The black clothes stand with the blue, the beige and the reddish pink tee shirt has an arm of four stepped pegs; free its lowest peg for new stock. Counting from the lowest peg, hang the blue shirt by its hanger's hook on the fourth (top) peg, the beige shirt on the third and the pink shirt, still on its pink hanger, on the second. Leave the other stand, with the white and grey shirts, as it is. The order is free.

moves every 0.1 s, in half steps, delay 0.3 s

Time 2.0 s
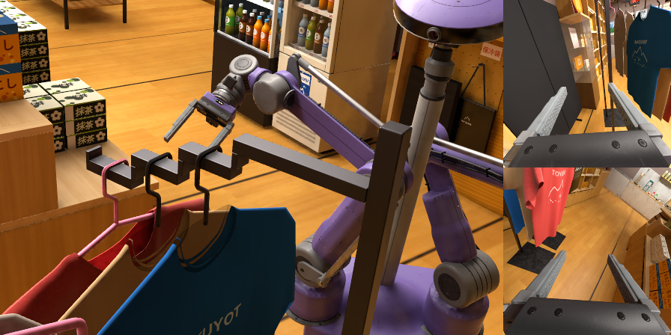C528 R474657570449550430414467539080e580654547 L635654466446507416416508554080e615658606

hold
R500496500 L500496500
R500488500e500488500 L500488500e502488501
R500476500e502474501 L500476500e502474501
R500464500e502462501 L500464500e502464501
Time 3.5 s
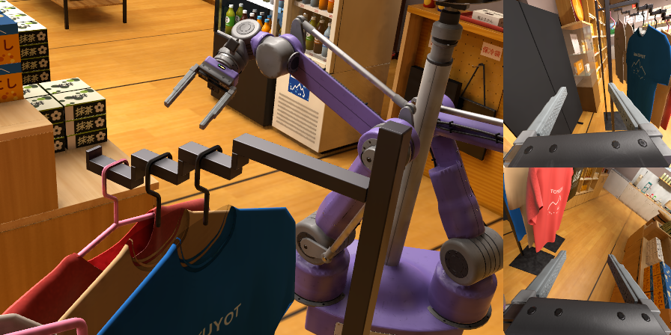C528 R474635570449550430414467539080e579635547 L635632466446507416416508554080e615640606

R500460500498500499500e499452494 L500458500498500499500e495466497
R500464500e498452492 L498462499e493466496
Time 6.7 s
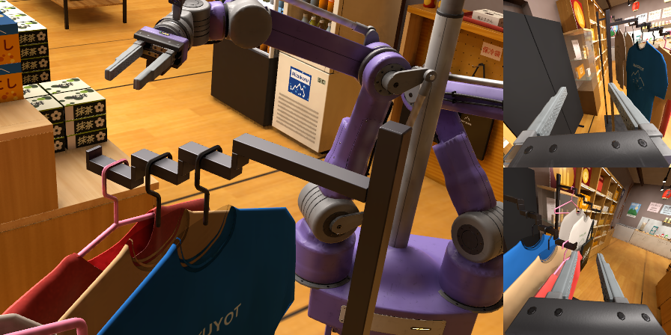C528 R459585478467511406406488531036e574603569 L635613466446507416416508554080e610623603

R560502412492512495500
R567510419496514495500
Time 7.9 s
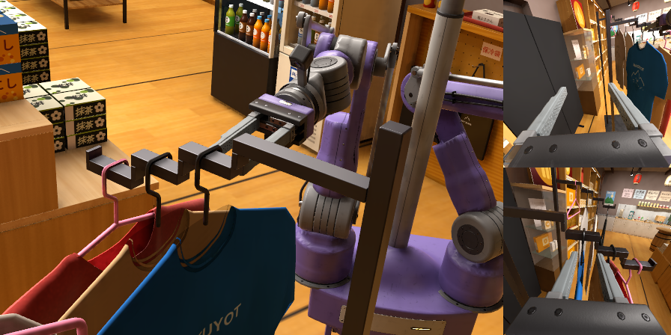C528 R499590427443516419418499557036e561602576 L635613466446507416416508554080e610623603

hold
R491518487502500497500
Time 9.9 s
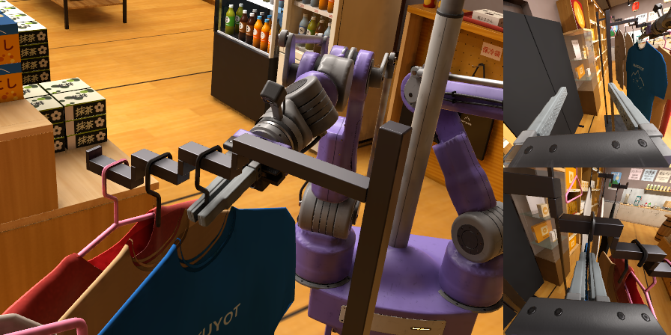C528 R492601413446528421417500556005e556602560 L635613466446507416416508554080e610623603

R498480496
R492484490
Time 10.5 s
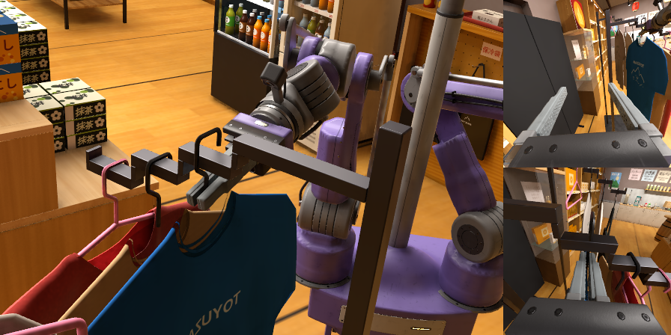C528 R491595412446528421417500556005e554603555 L635612466446507416416508554080e610623603

R484530476
R495554492
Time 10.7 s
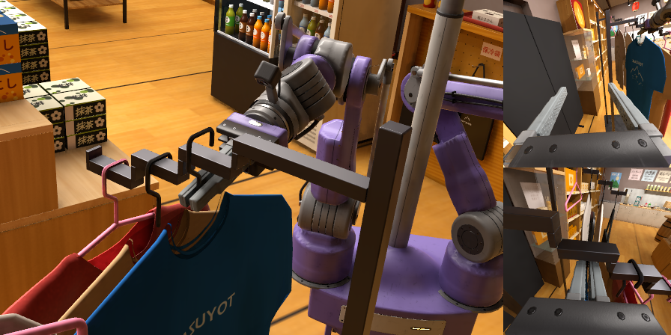C528 R489594409446528421417500556005e553604552 L635613466446507416416508554080e610623603

R503562507
R511558516
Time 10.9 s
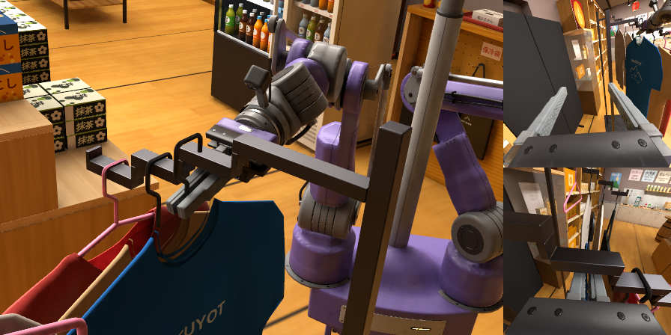C528 R485596404446528421417500556005e551605548 L635613466446507416416508554080e610623603

R529538540
R545516564
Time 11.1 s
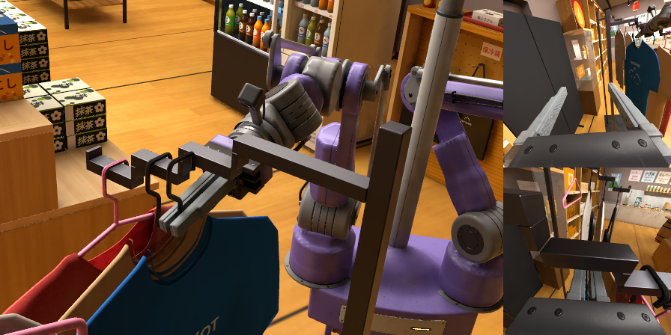C528 R485601404446527420417500556005e552605549 L635613466446507416416508554080e610623603

R554500576
R556490568
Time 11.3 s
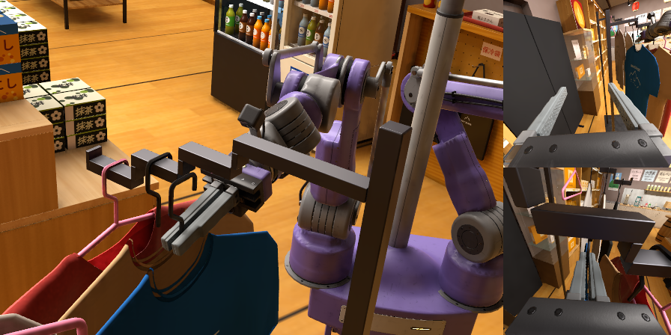C528 R486607405446527420417500556005e553604552 L635613466446507416416508554080e610623603

R561480524
R564470477
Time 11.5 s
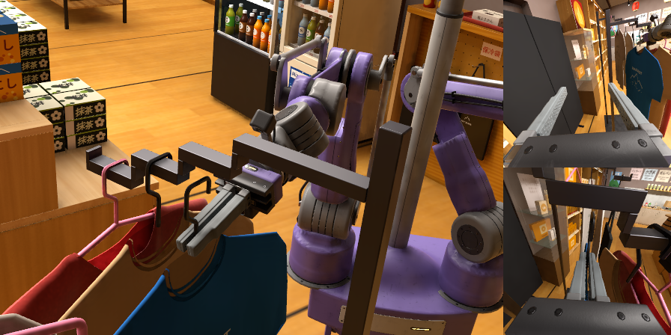C528 R491610412446528421417500556005e556602560 L635613466446507416416508554080e610623603

R566466447
R559466436
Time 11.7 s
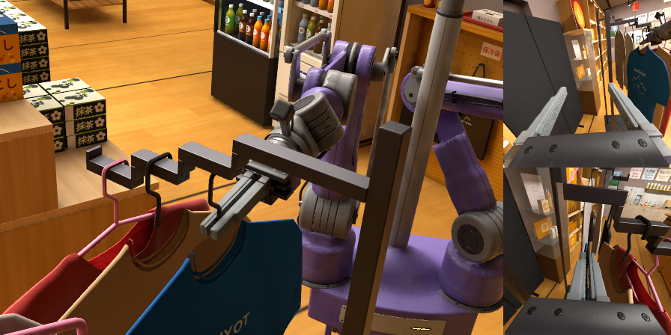C528 R499608421446528421417500556005e559602570 L635612466446507416416508554080e610623603

R519478432
R475490427
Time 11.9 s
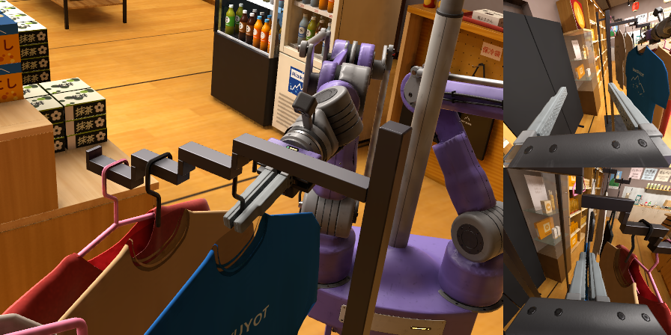C528 R504605418446528421418500557005e558602568 L635612466446507416416508554080e610623603

R453496425
R454492431
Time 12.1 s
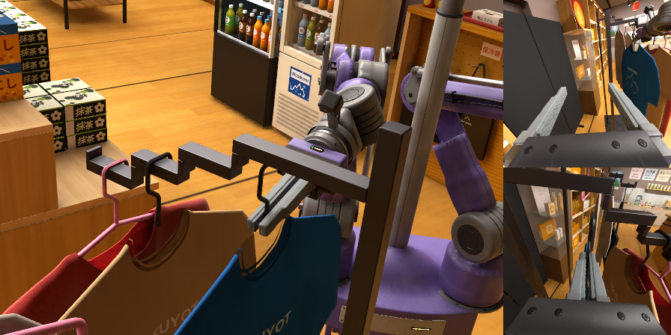C528 R511602411446528421418500557005e557602561 L635613466446507416416508554080e610623603

R469470455
R487444483
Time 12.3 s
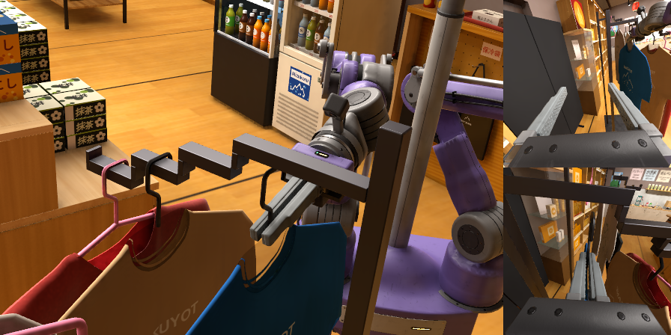C528 R509601403446528421418500557005e556604553 L635613466446507416416508554080e610623603

R500432500
R503438507
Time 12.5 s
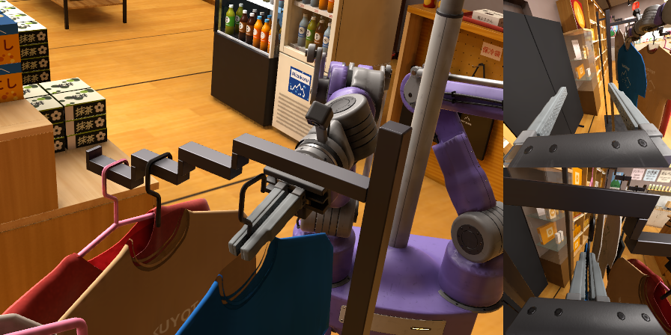C528 R503600395446528421417500556005e554606543 L635613466446507416416508554080e610623603

R502462504
hold
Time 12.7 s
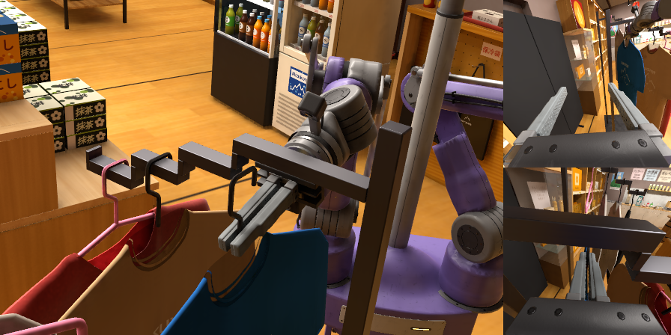C528 R502594392446528421417500556005e552609537 L635613466446507416416508554080e610623603

hold
hold
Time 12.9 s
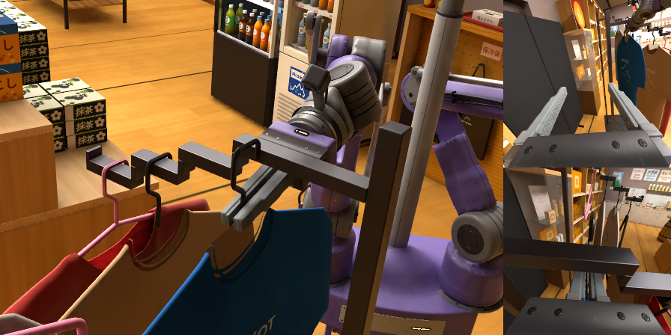C528 R502587393446529421417500556005e552611533 L635613466446507416416508554080e610623603

hold
hold
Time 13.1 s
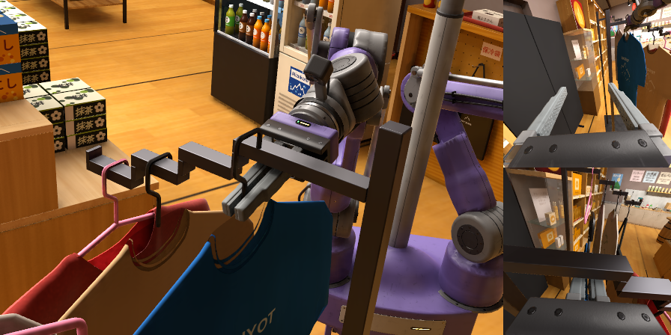C528 R502586393446528421417500556005e552611532 L635613466446507416416508554080e610623603

R508496510
R515494521
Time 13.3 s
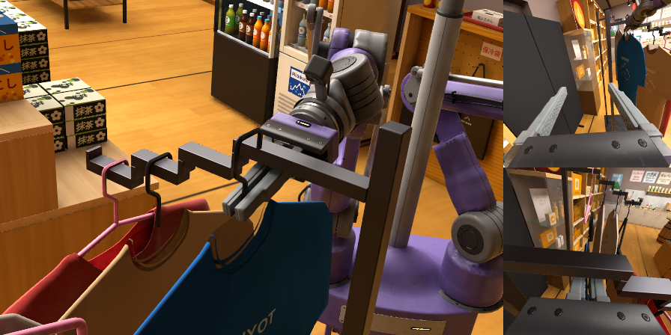C528 R502586393446528421417500556005e552611532 L635613466446507416416508554080e610623603

R519496531
R519500531
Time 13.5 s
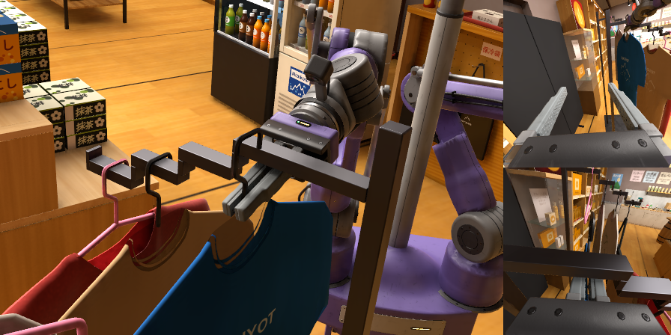C528 R502586393446528421417500556005e552611532 L635613466446507416416508554080e610623603

R516502524
R513506520
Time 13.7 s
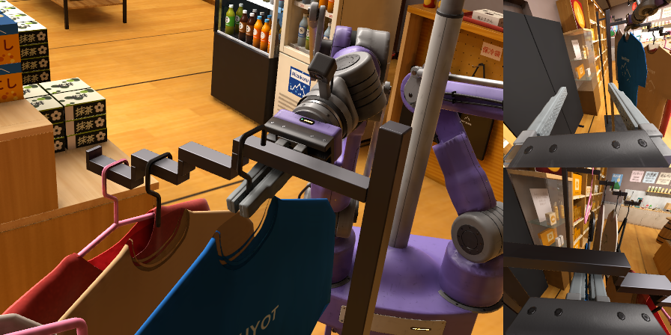C528 R504585395446528421417500556005e552609535 L635613466446507416416508554080e610623603

R510510514
R508514510
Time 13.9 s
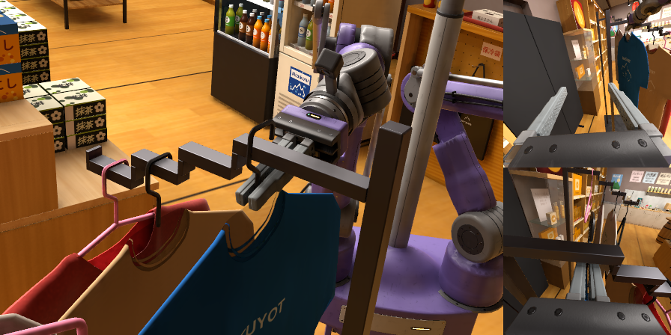C528 R506585399446527421417500556005e554607540 L635613466446507416416508554080e610623603

R504518505
R501522503
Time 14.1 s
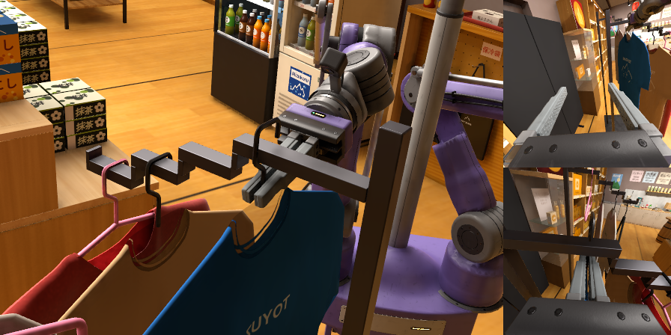C528 R507586401446528421417500556005e554606543 L635613466446507416416508554080e610623603

R499522502
R500516500
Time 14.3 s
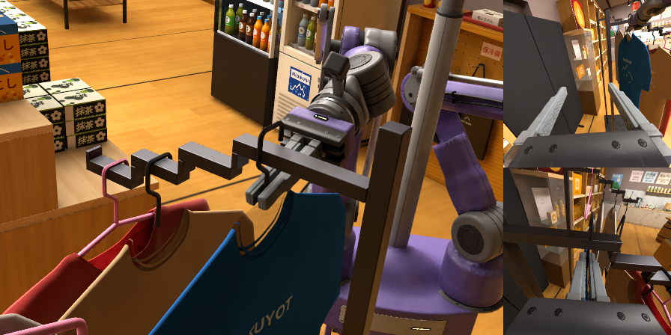C528 R508588402446527421417500556005e555605546 L635613466446507416416508554080e610623603

R502508501
hold
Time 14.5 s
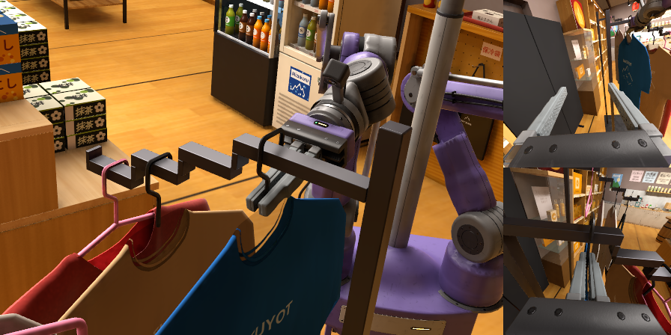C528 R508590402446527421417500556005e555605548 L635613466446507416416508554080e610623603

R500500500
hold
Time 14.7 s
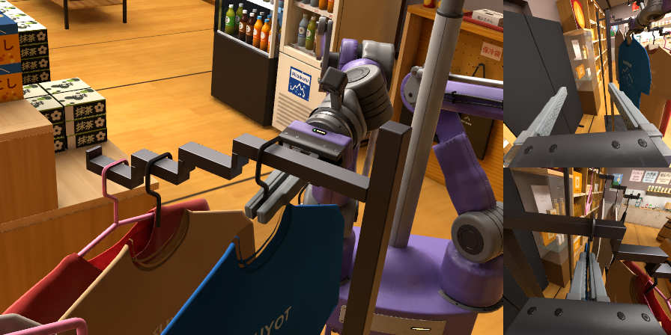C528 R508592402446528421417500556005e555604549 L635613466446507416416508554080e610623603

R500500500500500500531
hold
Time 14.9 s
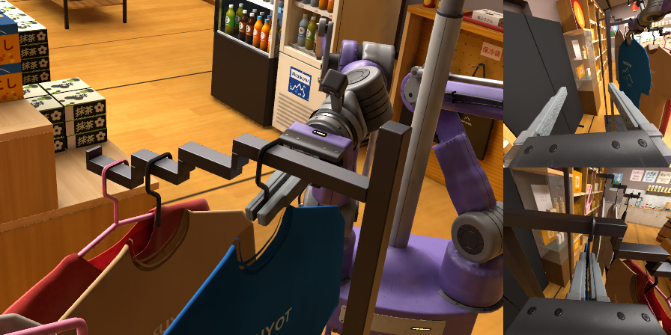C528 R508592402446527421417500556005e555604549 L635613466446507416416508554080e610623603

hold
hold
hold
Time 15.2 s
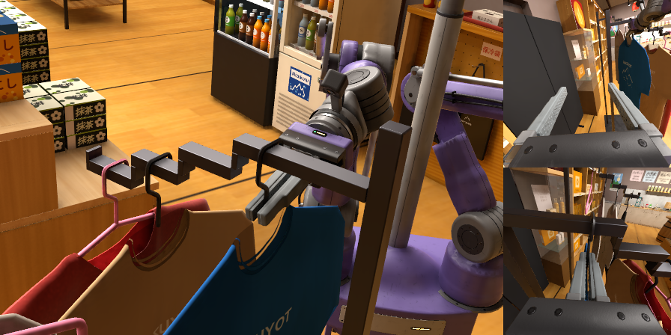C528 R508592402446528421417500556005e555604549 L635613466446507416416508554080e610623603

hold
R501500503
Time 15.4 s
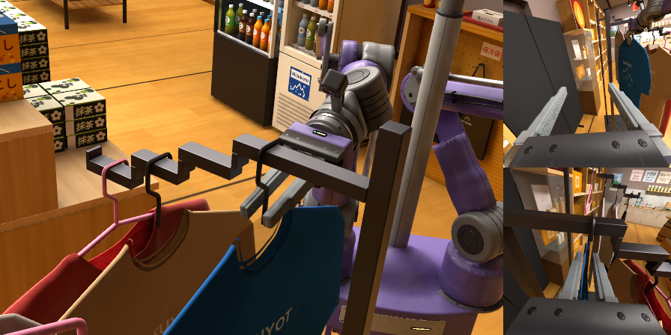C528 R509592402446528421417500556026e555604549 L635613466446507416416508554080e610623603

R511494516
R518488535
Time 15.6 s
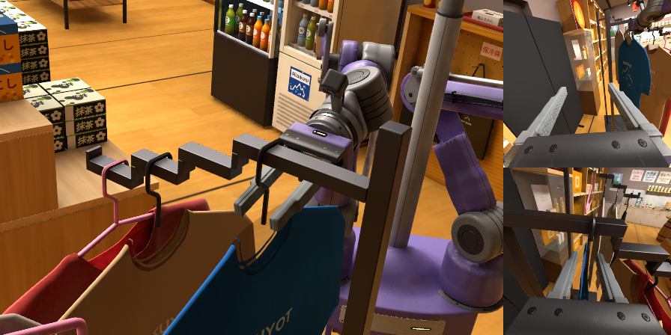C528 R509592402446528421417500556036e555604549 L635613466446507416416508554080e610623603

R498492556501498498500
R468502570502498497500
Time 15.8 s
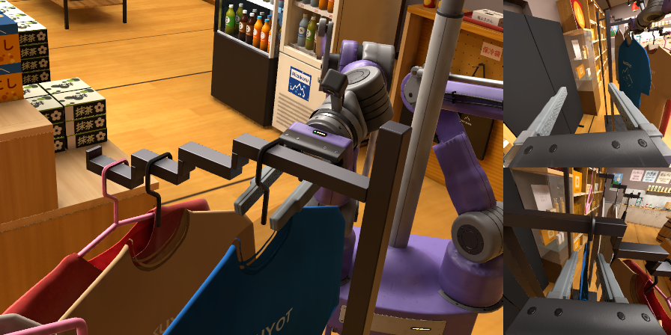C528 R509592403446528421417500556036e555604549 L635613466446507416416508554080e610623603

R444516566502498497500
R437530555
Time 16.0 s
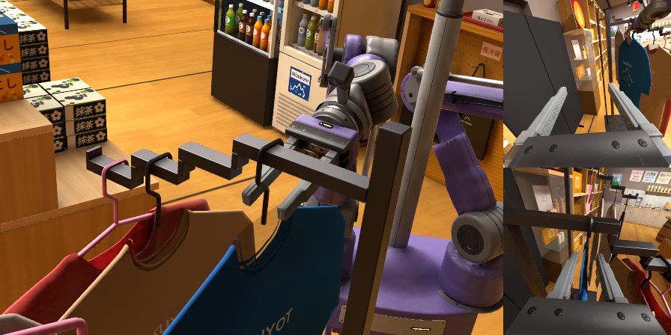C528 R511591408446528420417500556036e556603553 L635613466446507416416508554080e610623603

R435540547
R435544544
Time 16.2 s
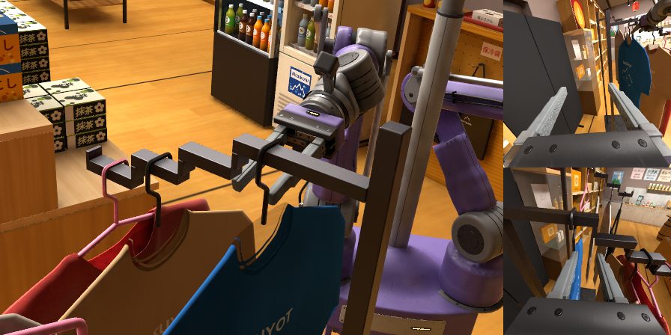C528 R506592416447529420417501555036e557602560 L635613466446507416416508554080e610623603

R436546542
R439544540501502503500
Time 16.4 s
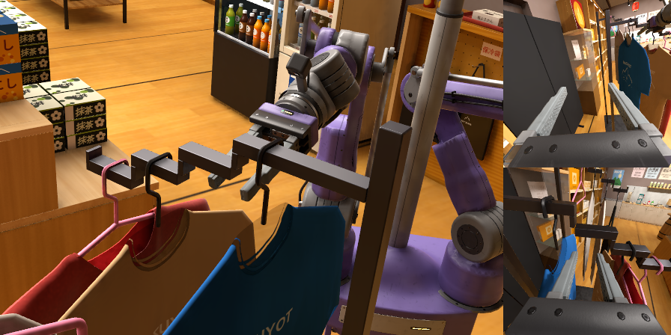C528 R499596421448529420416501555036e558602566 L635612466446507416416508554080e610623603

R452532531498504503500
R468522520
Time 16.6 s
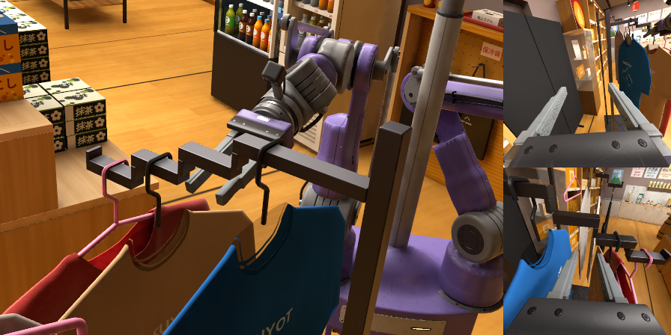C528 R490602427448529420416501555036e560602572 L635613466446507416416508554080e610623603

R485512509
hold
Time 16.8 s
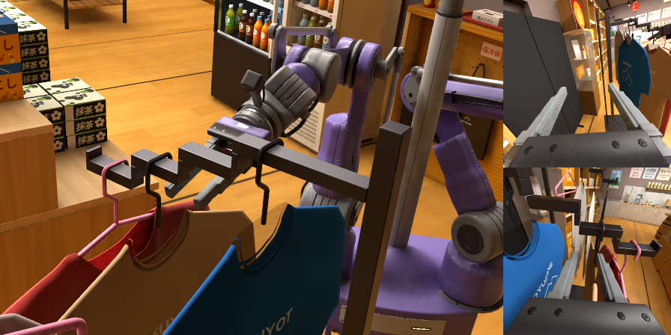C528 R485605431447528420417500556036e561602573 L635612466446507416416508554080e610623603

hold
hold
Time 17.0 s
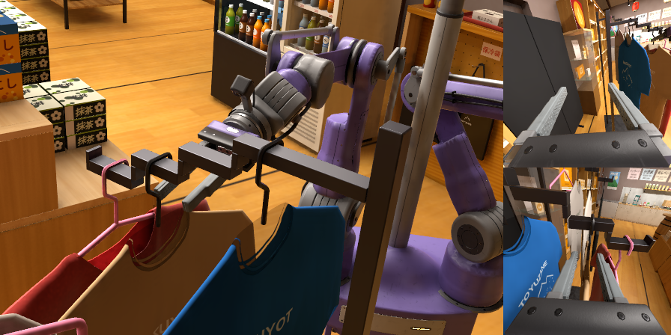C528 R482607432446527420417500556036e562602574 L635612466446507416416508554080e610623603

R487506483
R476512466500500500486
R473514460
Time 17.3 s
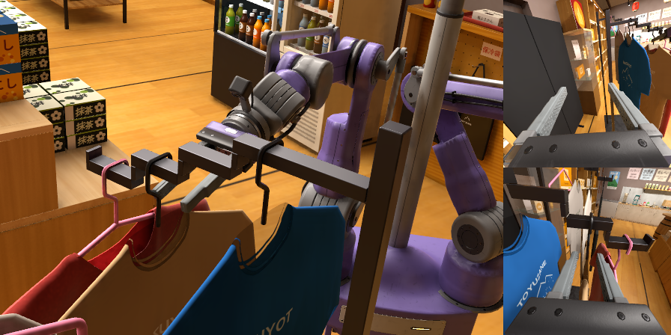C528 R482607432446528421417500556036e562602574 L635613466446507416416508554080e610623603

R477512465
R488506481
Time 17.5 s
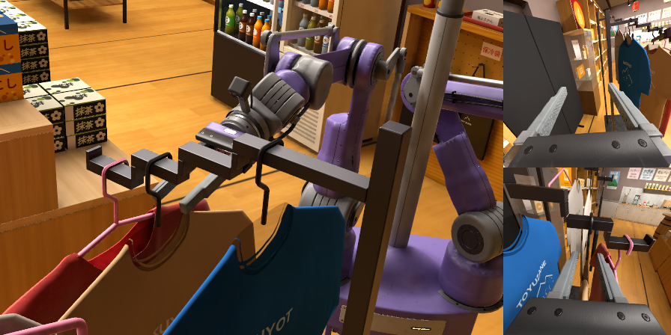C528 R481608431446528421417500556036e562602572 L635612466446507416416508554080e610623603

hold
hold
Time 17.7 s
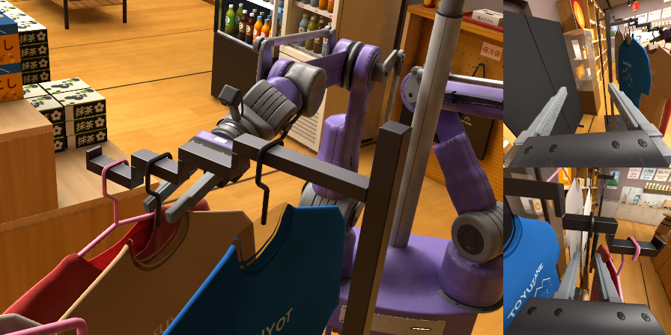C528 R478609426446528421417500556022e559602568 L635613466446507416416508554080e610623603

R500500500500500500478
hold
